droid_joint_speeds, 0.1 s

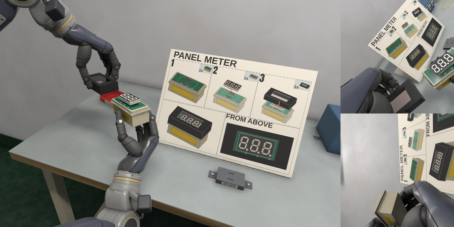R joints -78 54 110 60 86 -75 -25, 497 163 189, 5 67 74, 100 -3 -3, 36, tips 11 22 124, 21 72 125, 4 73 126, -13 74 122, -28 68 109. L joints 63 69 -54 106 64 -91 21, 496 288 220, 1 -7 -100, -99 12 -2, 41, tips 17 -16 125, 21 -73 125, 4 -72 125, -13 -70 122, -28 -87 110. Torso joints 534. Base. Camera 265 -189 442, 61 60 -52, 73 -69 6

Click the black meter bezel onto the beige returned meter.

[0.01, -0.01, 0.00, -0.01, 0.00, 0.00, -0.01, 0.78, 0.000, 0.000, 0.000, 0.000, 0.000, 0.000, 0.000, 0.000, 0.000, 0.000, 0.000, 0.000, 0.000, 0.000, 0.000, -0.48, 0.46, 0.19, -0.03, 0.18, -0.27, 0.59, 0.72, -0.009, 0.000, 0.001, 0.000, 0.000, 0.000, 0.000, 0.000, 0.000, 0.000, 0.000, 0.000, 0.000, 0.000, 0.000, 0.003, 0.000, 0.000, 0.00]
